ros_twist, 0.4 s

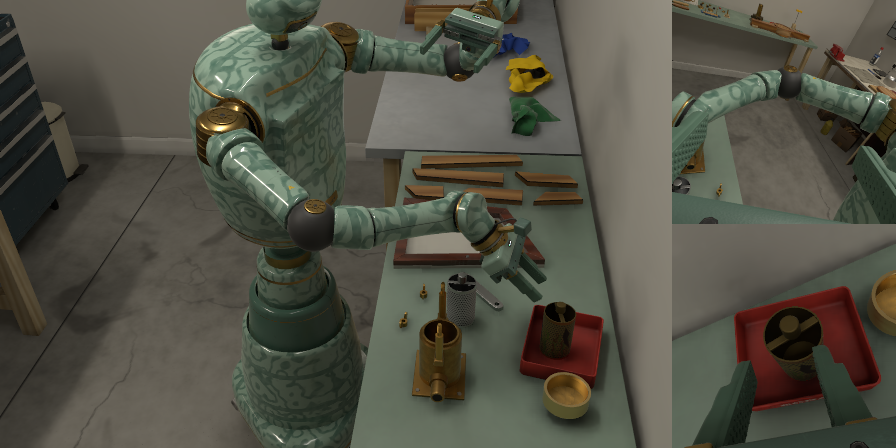R 690 -154 154, 69 11 -71, 13 -99 -2, 44. L 424 56 499, -13 -96 -23, -99 10 14, 110. Base. Camera 915 -1249 1104, -42 69 -59, 88 48 -7

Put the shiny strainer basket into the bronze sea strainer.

right_twist: {linear: {x: -0.226, y: 0.008, z: 0.040}, angular: {x: -0.02, y: 0.03, z: 0.06}}
right_gripper: {position: 0.044}
left_twist: {linear: {x: 0.000, y: 0.000, z: 0.000}, angular: {x: 0.00, y: 0.00, z: 0.00}}
left_gripper: {position: 0.110}
cmd_vel: {linear: {x: 0.000, y: 0.000}, angular: {z: 0.000}}
